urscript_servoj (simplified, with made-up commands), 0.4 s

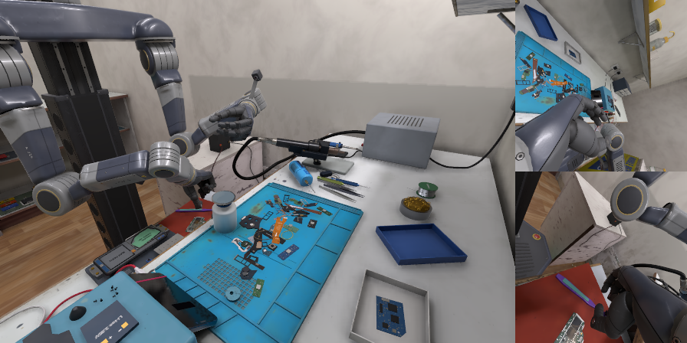R joints -8 19 -21 86 47 -92 -92, 371 60 729, 18 17 -97, -55 83 5, 11, tips 17 28 107, 18 66 108, 6 43 75, -10 40 66, -21 39 59. L joints -11 21 39 100 73 -106 43, 440 93 978, -28 -96 7, -90 29 34, 24, tips 15 -27 124, 24 -66 125, 6 -66 125, -10 -40 66, -22 -39 60. Torso joints 506. Base. Camera 881 -358 1149, -52 73 -45, 82 57 -4
right: servoj([-0.1390, 0.3312, -0.3690, 1.5069, 0.8278, -1.6057, -1.6124])
right: rq_move(225)
right: set_thumb([0.017, 0.028, 0.107])
right: set_index([0.018, 0.066, 0.108])
right: set_middle([0.006, 0.043, 0.075])
right: set_ring([-0.010, 0.040, 0.066])
right: set_little([-0.021, 0.039, 0.059])
left: servoj([-0.1918, 0.3736, 0.6765, 1.7411, 1.2784, -1.8515, 0.7479])
left: rq_move(190)
left: set_thumb([0.015, -0.027, 0.124])
left: set_index([0.024, -0.066, 0.125])
left: set_middle([0.006, -0.066, 0.125])
left: set_ring([-0.010, -0.040, 0.066])
left: set_little([-0.022, -0.039, 0.060])
set_torso([0.506])
set_base([0.000, 0.000, 0.0000])

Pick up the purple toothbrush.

right: servoj([-0.1348, 0.3206, -0.3705, 1.4669, 0.8261, -1.5796, -1.6566])
right: rq_move(224)
right: set_index([0.017, 0.066, 0.108])
right: set_ring([-0.010, 0.041, 0.066])
right: set_little([-0.021, 0.039, 0.060])
left: rq_move(191)
left: set_middle([0.006, -0.067, 0.125])
left: set_little([-0.021, -0.038, 0.059])
set_base([0.000, 0.000, -0.0001])
